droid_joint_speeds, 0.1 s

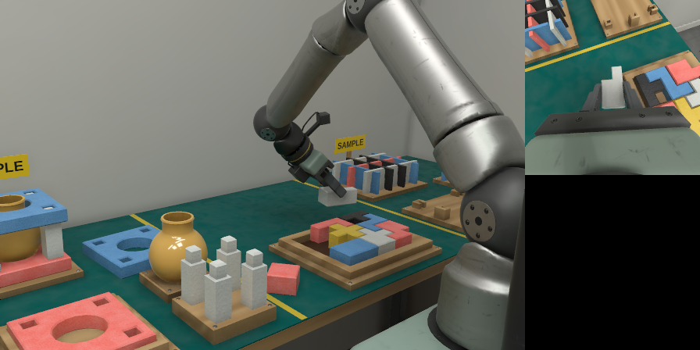R joints 13 43 6 93 -55 66 -49, 553 -237 87, -19 -68 -70, -96 27 0, 39. Torso joints 470. Base. Camera -258 638 440, 75 -61 -27, -63 -78 2

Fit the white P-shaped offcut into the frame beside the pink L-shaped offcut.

[-0.31, -0.46, 0.09, 0.77, -0.13, -0.15, 0.32, 0.66, 0.001, 0.000, 0.000, 0.00]
